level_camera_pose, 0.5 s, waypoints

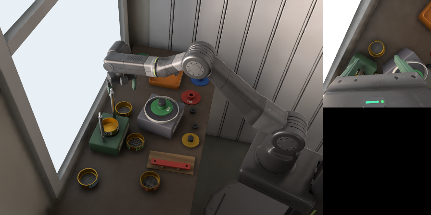R -141 1101 1071, 0 100 0, 90 0 45, 102. Camera 1250, 2 75 66, 100 -3 0
R465775518500600500590500545102

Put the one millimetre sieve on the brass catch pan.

R465796518501600501590499544102
